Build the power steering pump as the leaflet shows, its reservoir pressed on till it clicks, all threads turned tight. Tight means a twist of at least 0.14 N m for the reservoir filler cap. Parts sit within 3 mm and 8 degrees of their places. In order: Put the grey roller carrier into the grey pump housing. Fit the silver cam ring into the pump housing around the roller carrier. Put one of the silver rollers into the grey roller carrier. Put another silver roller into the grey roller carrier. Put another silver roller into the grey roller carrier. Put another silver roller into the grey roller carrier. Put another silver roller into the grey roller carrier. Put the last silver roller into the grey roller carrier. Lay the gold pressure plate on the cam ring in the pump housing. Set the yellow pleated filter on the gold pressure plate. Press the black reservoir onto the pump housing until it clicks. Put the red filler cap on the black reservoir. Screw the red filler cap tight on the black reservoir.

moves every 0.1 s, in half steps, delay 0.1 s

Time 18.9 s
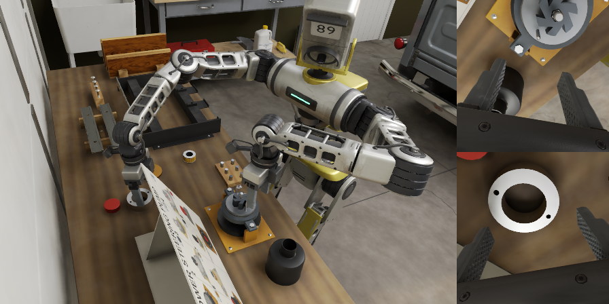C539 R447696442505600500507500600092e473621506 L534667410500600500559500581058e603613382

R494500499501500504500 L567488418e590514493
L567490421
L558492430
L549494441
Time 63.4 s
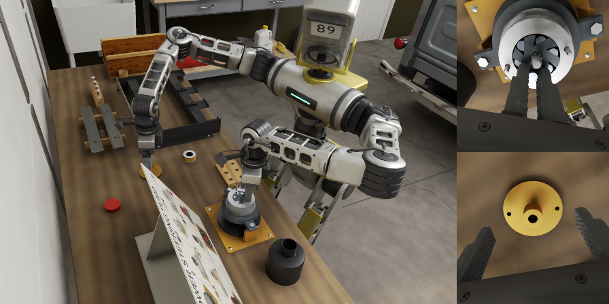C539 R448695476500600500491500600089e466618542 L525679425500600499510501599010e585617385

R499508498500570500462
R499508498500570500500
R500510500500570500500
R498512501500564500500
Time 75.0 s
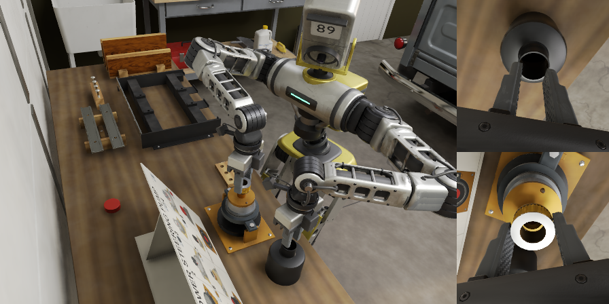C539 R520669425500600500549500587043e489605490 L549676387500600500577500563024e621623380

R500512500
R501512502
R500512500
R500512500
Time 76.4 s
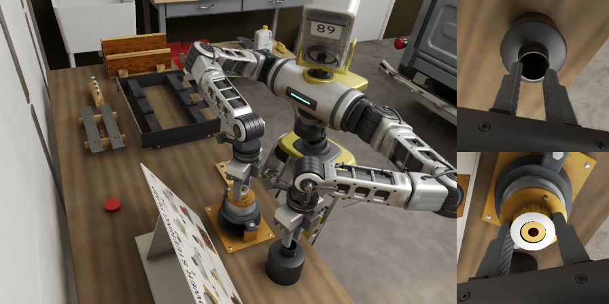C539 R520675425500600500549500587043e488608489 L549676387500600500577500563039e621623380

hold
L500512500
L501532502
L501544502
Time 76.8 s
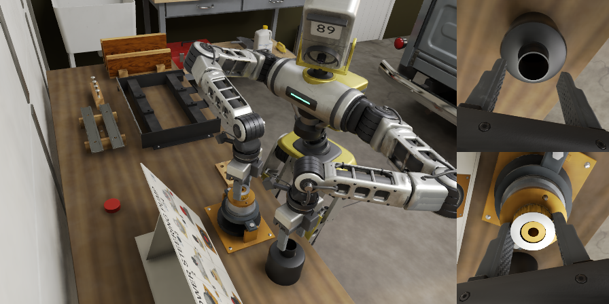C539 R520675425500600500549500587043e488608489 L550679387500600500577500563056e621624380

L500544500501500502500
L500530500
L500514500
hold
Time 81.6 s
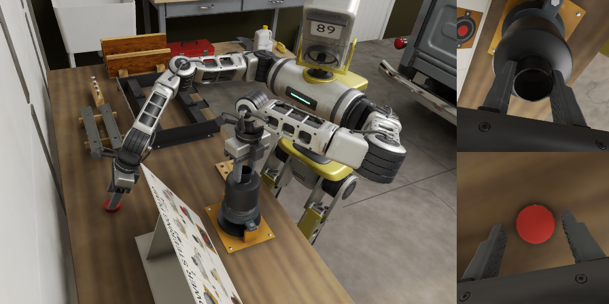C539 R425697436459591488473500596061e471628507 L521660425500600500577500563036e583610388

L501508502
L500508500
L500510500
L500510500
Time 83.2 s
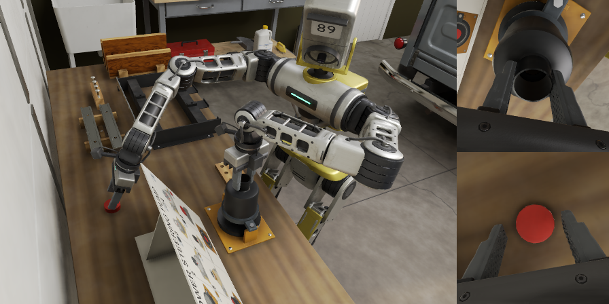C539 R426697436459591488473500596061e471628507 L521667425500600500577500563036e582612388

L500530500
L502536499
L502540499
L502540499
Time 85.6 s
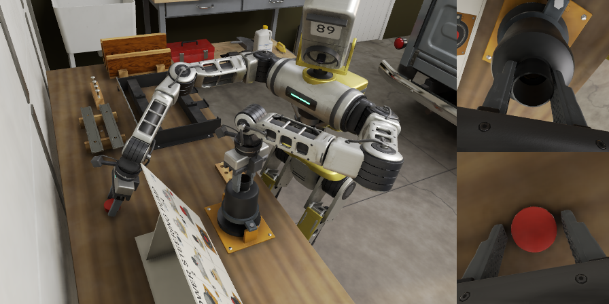C539 R425704435459591488473500596061e472632506 L521669426499600501577500564037e583613387

hold
hold
hold
R500500500500500500481 L500500500500500500513
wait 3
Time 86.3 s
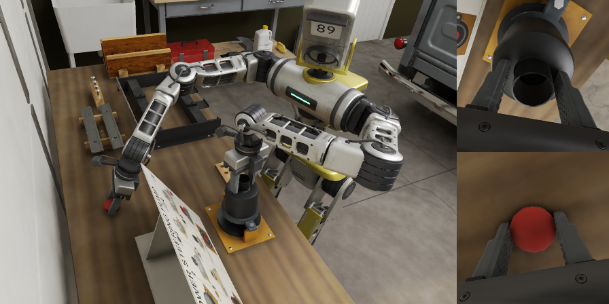C539 R425704435459591488473500596046e472632506 L521669426499600500577500564050e583614387

R502498499500500500494 L501498502
R502484499 L502472499499502498500
R503464500500498500500 L502440496
R525448514500486500500 L524444471
R557440529500468500500 L554468438
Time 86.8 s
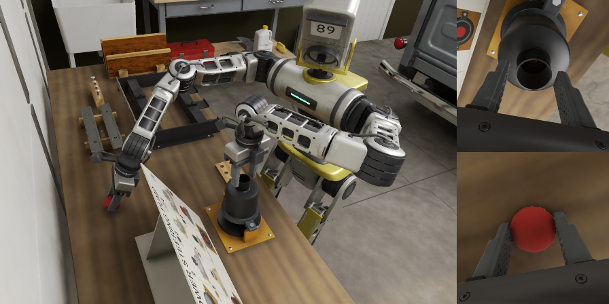C539 R427698436460591487469500595046e470627509 L522660423500600500578500563050e585610387

R583436527500456500500 L574490414e597510468
R600432513500452500500 L581506404e610518472
R610430501500448500500 L584516400e613526479
R616432492502448499500 L585520399e611532488
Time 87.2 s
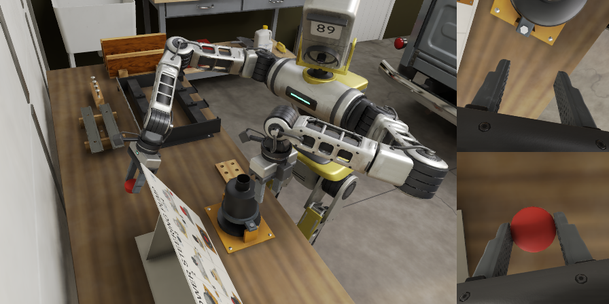C539 R447683440466590473438500578046e468616524 L539660403499600500578500563050e608614381

R617434486502448499500 L579520408
R618436480502446499500 L568518423
R620440476500446500500 L545512446
R622444473500448500500 L520504473
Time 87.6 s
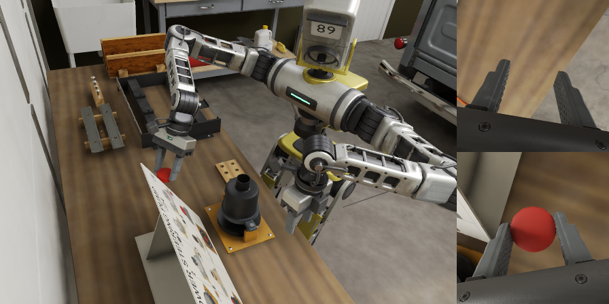C539 R473669436479590463413499549046e469609526 L554664386499600500578500563050e625620381

R622446473502448499500e516470471
R623450470500446497500e519472465
R625456469499446498500
R625466469500448500500
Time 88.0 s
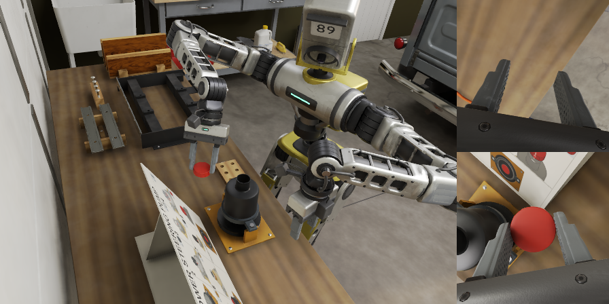C539 R499659430495590458401500511046e473603519 L554664385500600500578500563050e626621381

R615480473500448500500 L500500500
R597502478499448498500
R568512486499458498500
R531508493
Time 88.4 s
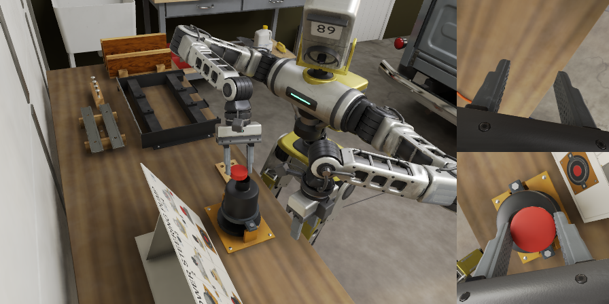C539 R520658425511590459403500475046e476605509 L554664385500600500578500563050e626621381

R506502498500496500500
hold
R498500501500500500500
R498502501
R498502501502500499500
R497504500
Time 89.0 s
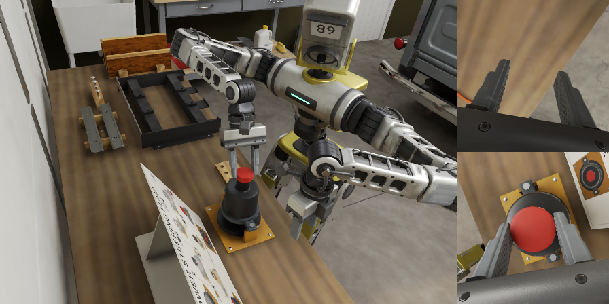C539 R521658425512590459404500473046e476606508 L554664385500600500578500563050e626621381

R497508500
R500512500
R500512500
R500512500
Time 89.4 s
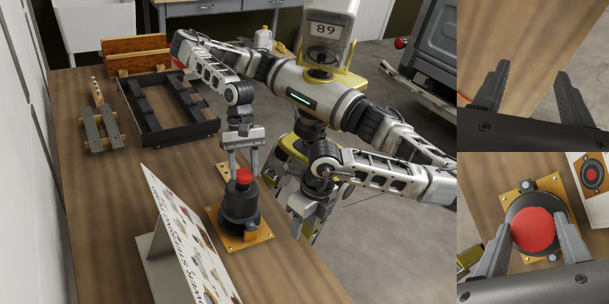C539 R521659425512590459404500473046e476606508 L554664386500600500578500563050e626620381

R500516500
R500500500
hold
R500498497500500500500
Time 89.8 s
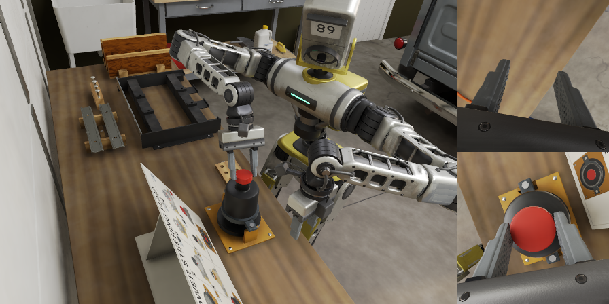C539 R521659425512591459404500473046e476607508 L554664385500600500578500563050e626621381

R500500500
hold
hold
R501496502
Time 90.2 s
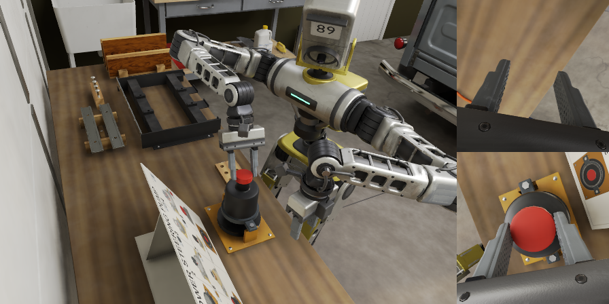C539 R521659425512590459404500473046e476607508 L554664385500600500578500563050e626621381

R501492502
hold
hold
hold
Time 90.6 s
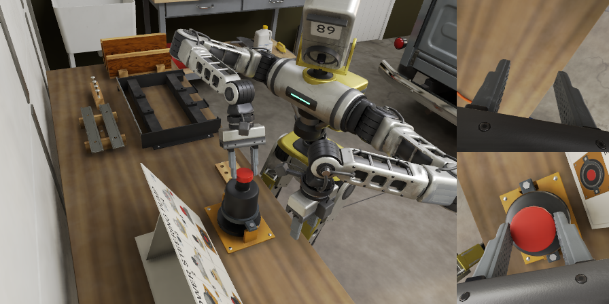C539 R521658425512590459404500473046e476606508 L554664385500600500578500563050e626621381

R499498498507500503500
R499498498511500505500
R502498499512500504500
R500498500511500502500
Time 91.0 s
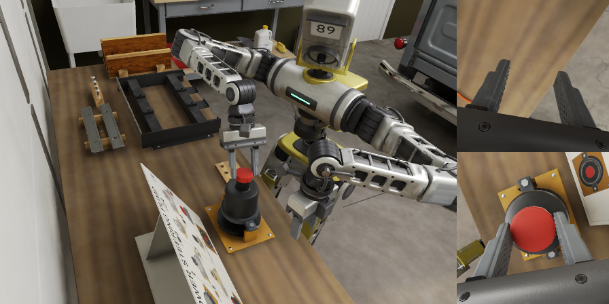C539 R521658425510593465404500473046e478605506 L554664385500600500578500563050e626621381

R500498500
hold
hold
R500502500
R500508500
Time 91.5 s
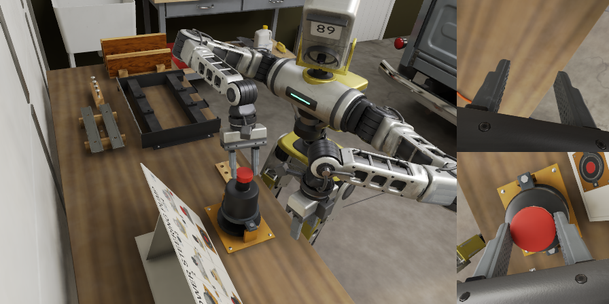C539 R521658425510594467404501473046e479605504 L554664386500600500578500563050e626621381

R500512500
R500512500
R500512500
R500512500
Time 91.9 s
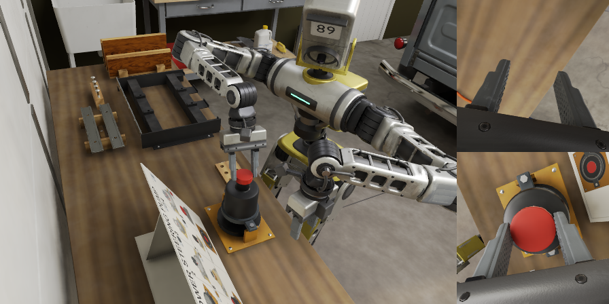C539 R521660425510594467404500473046e478606504 L554664385500600500578500563050e626621381

R500510500
hold
hold
R497502500501540502500
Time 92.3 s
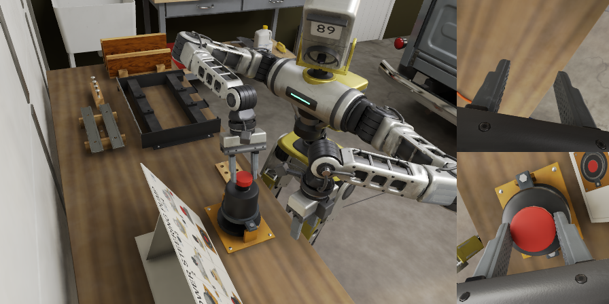C539 R521661425510594467404500473046e478606504 L554664386500600500578500563050e626621381

R497502500501578502500
R496502501500592500500e539450480
R496504501500592500500
R496504501500594500500
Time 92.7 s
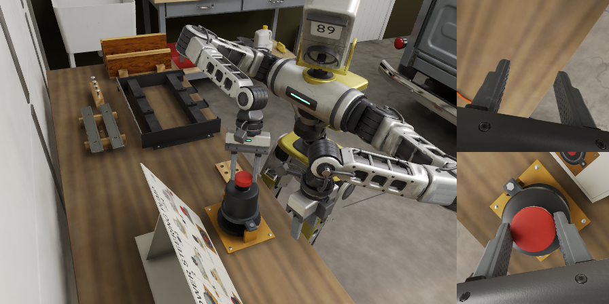C539 R521662425491594467403500526046e485597500 L554664386500600500578500563050e626620381

R497504502500588500500
R498502501500556500500
R498502501
hold
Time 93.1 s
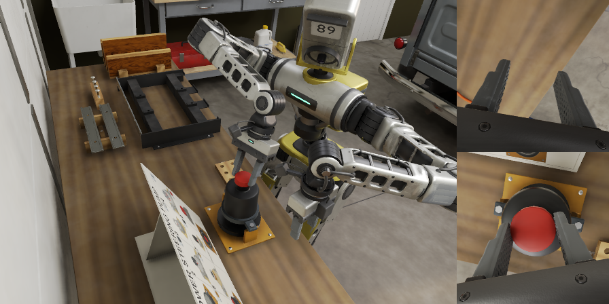C539 R520662425476594475428500570046e492593495 L554664385500600500578500563050e626620381

hold
R498502501501500502511
hold
hold
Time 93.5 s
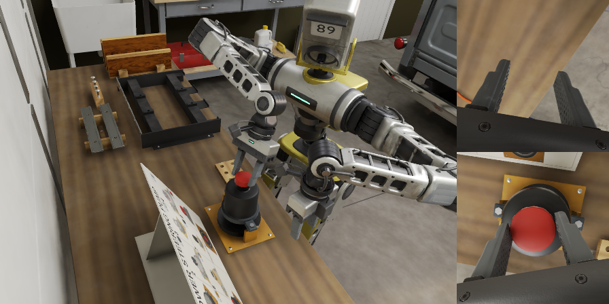C539 R520662425476594476428500570057e492593495 L554664386500600500578500563050e626620381

hold
R502500499503494498500
R502502499511468492500
R503502500520438486500
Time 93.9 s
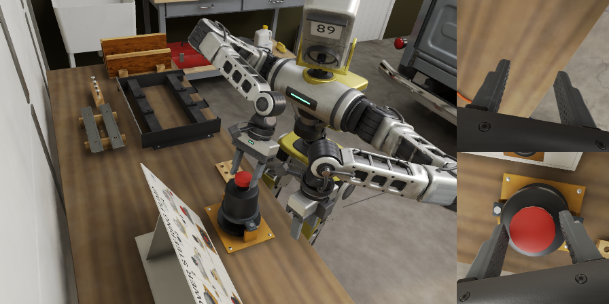C539 R520662425481595477422499562057e490595495 L555664385500600500578500563050e626620381

R501502502526424484500e474538498
R501502502528420488500
R503504500530418494500
R501504502530424498500
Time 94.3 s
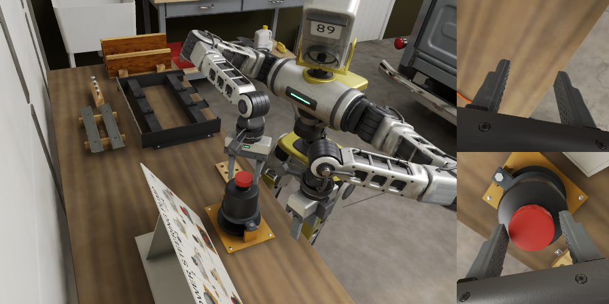C539 R520663425499600492400500509057e487604493 L554664386500600500578500563050e626620381

R501502502519452499500
R501500502
hold
hold
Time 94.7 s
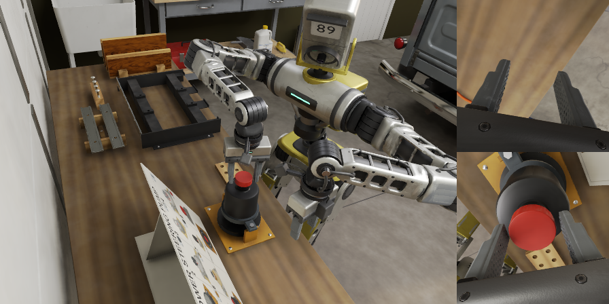C539 R521663426500600501401500487057e489606490 L554664386500600500578500563050e626620381

R499500498500500500485
hold
hold
hold
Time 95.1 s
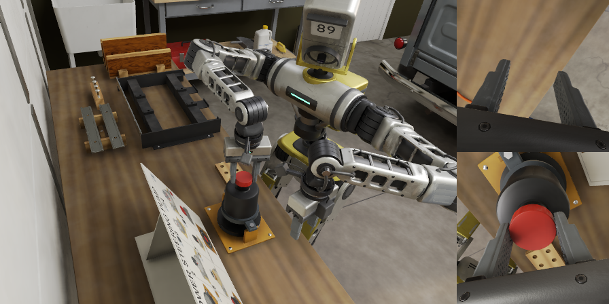C539 R521663425500600501401501487046e489606490 L554664386500600500578500563050e626620381

R500500500498508501500
R500502500500548503494
R500502500501590502500e510480503
R500502500501610502500
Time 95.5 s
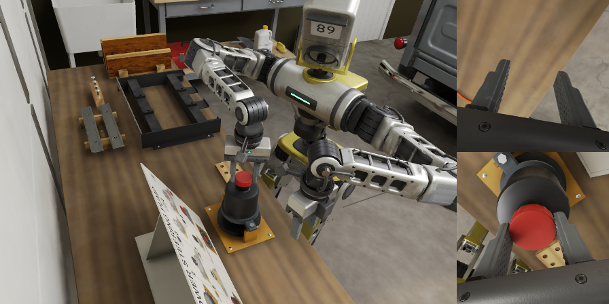C539 R521663425500600500402500522046e489604490 L554664386500600500578500563050e626620381

R500502500501612502500
R500502500501612502500e514474502
R500502500501614502500
R500502500501614502500
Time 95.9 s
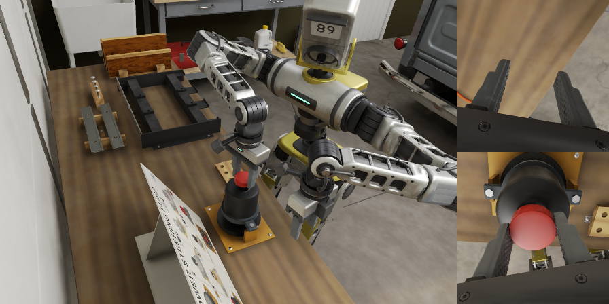C539 R521663425500600500451500587046e492599491 L554664386500600500578500563050e626620381

R500502500501614502500e518474502
R500502500501614502500
R499502498501614502500
R499502498500612500500e524474500
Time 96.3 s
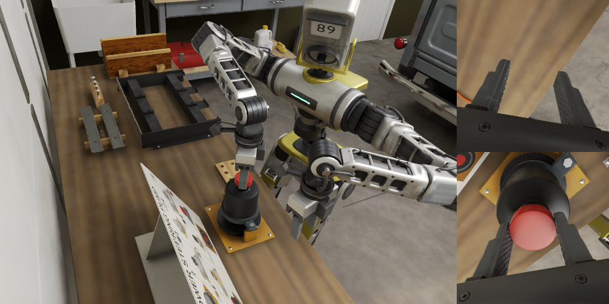C539 R521663425500600499533501594046e495594492 L554664386500600500578500563050e626620381

R499502498500612500500
R499502498500614500500
R499502498500614500500e529474499
R499502498500614500500
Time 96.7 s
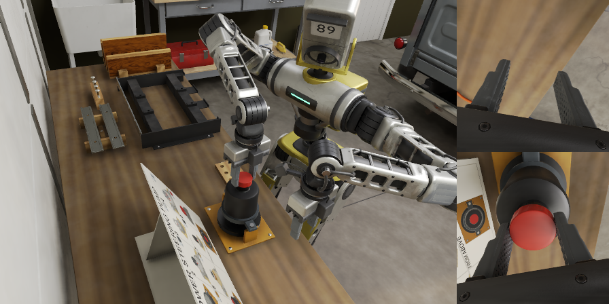C539 R521663425499600500593501538046e501588492 L554664386500600500578500563050e626620381

R497502500500614500500
R497502500500614500500
R497502500500614500500e523486498
R497502500500612500500e512494499
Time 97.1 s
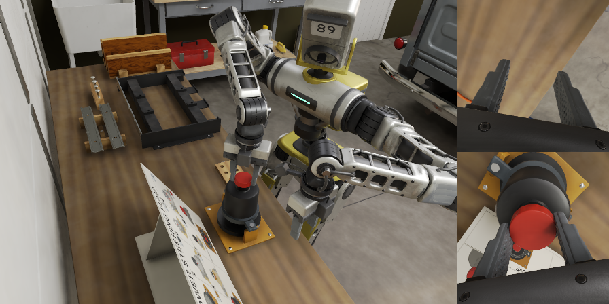C539 R521663425499600500584501446046e507583492 L555664386500600500578500563050e626620381

R497502500500612500500e502500499
R497502500500614500500e497504500
R497502500500614500500e500500500
R497502500498614501500e500500500
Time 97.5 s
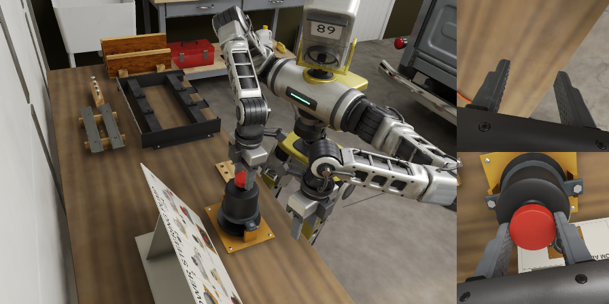C539 R521664425500600501516501401046e508583491 L554664386500600500578500563050e626621381

R497502500498608501500e496502501
R497502500500584500500
R497502500500560500500e496502501
R497502500498544501500e490506502
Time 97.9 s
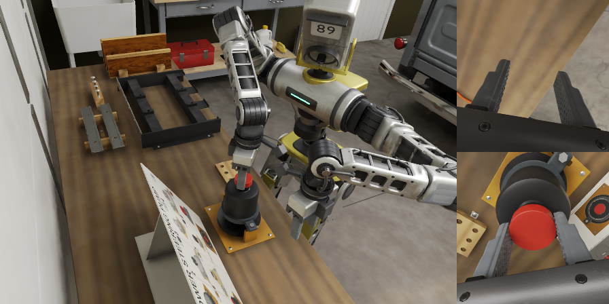C539 R521664425500600501464501407046e508583491 L555664386500600500578500563050e626621381

R497502500498536501500
R499502498500524500500
hold
hold
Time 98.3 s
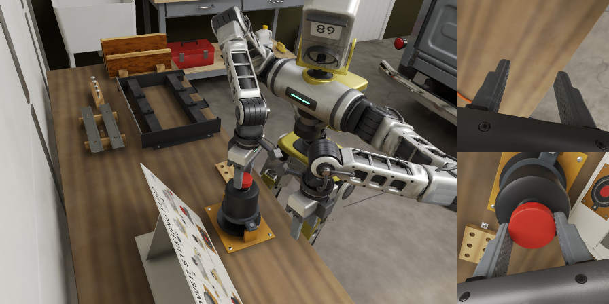C539 R520664426499600501450501413045e507584491 L554664386500600500578500563050e626621381

R499500498500500500500
hold
hold
hold
R500500500
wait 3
R500500500500500500514
hold
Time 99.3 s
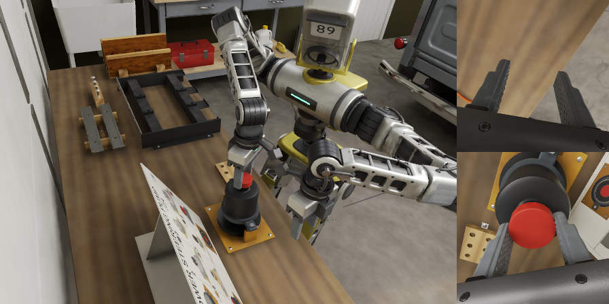C539 R520664426499600501450501413059e507584492 L554664385500600500578500563050e626621381

hold
R502488499500502500500
R502468499499504498500
R486456525499494498500
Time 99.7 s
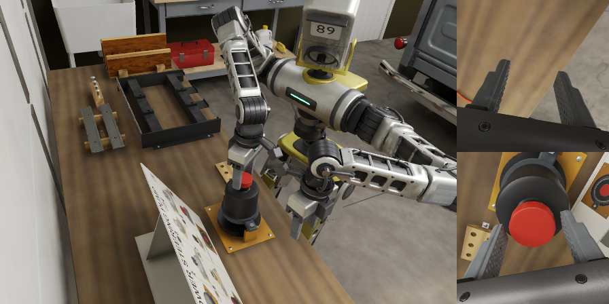C539 R521660425500600501449500414059e508583492 L554664385500600500578500563050e626621381

R462460571500478500500
R445470602500468500500
R439484611500466500500
R439494611500464500500
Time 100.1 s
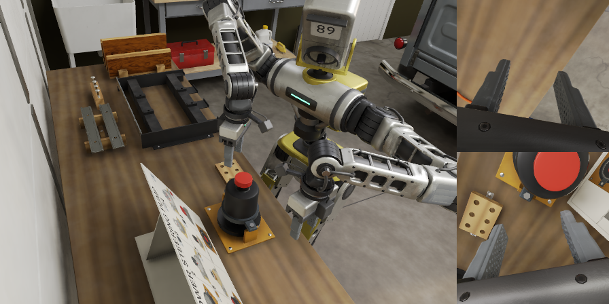C539 R510654444500600500467500405059e497577512 L554664386500600500578500563050e626621381

R441498610501464502500
R446500601501466502500
R455502583502466499500e456528587
R472504554503474500500e463532555
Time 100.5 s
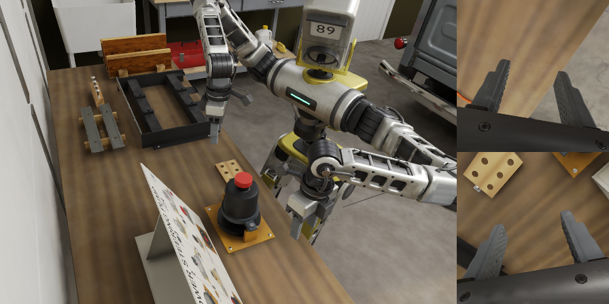C539 R498654467500600499495499400059e487580534 L554664386500600500578500563050e626621381

R487504524503488500500e482518523
hold
hold
R499500498500500500500
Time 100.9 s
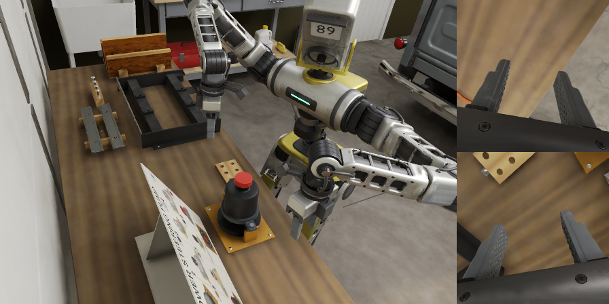C539 R497654468499600500498500400059e485582537 L554664385500600500578500563050e626621381

hold
hold
hold
hold
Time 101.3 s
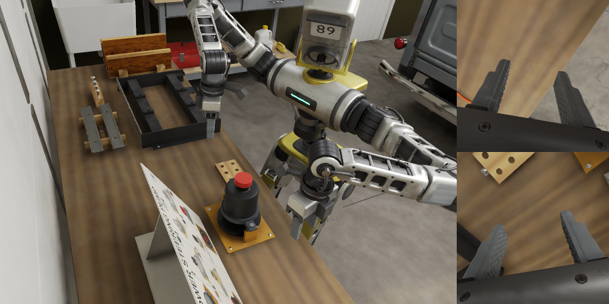C539 R497654468500600500498500400059e485582537 L554664385500600500578500563050e626621381

hold
hold
hold
hold
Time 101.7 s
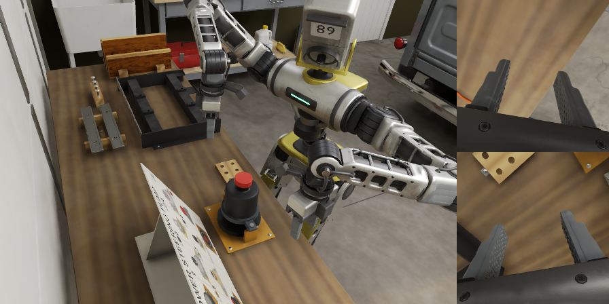C539 R497654468500600500498500400059e485582537 L554664385500600500578500563050e626621381

hold
hold
hold
hold
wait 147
done
